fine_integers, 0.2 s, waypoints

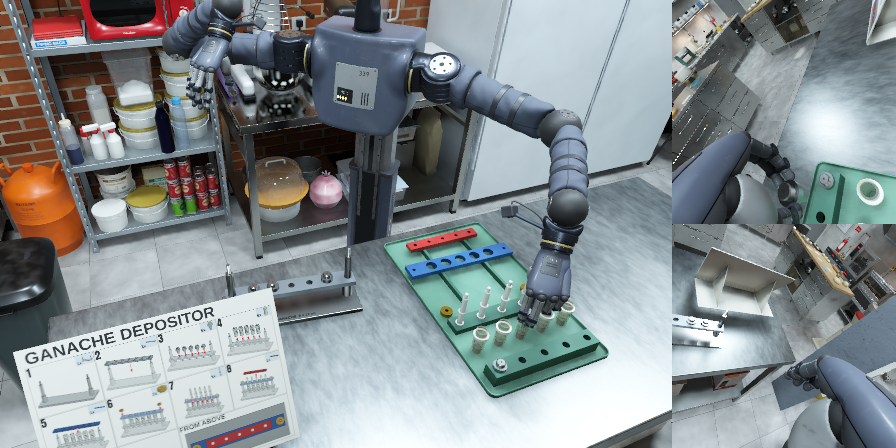R 379 -270 402, 0 0 -100, 100 0 0, 96, tips 15 -12 123, 21 106 124, 4 106 125, -13 107 122, -28 104 102. L 570 566 176, 0 0 -100, -100 0 0, 22, tips 15 -28 124, 23 -65 125, 7 -64 125, -10 -42 56, -22 -42 51. Base. Camera 1364 475 914, -74 -31 -60, -40 92 2
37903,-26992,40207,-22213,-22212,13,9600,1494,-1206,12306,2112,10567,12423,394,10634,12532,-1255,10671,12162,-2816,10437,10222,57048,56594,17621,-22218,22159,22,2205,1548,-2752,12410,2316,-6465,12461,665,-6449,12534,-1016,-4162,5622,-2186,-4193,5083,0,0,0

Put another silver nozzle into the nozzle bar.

37933,-27038,40205,-22209,-22212,2,9600,1492,-1200,12307,2112,10562,12425,393,10631,12533,-1256,10666,12164,-2816,10434,10224,57419,51639,19703,-22412,21965,23,717,1645,-4139,12029,2231,-5889,12290,635,-5665,12248,-1016,-4362,5522,-2155,-4208,5055,-1,1,-1
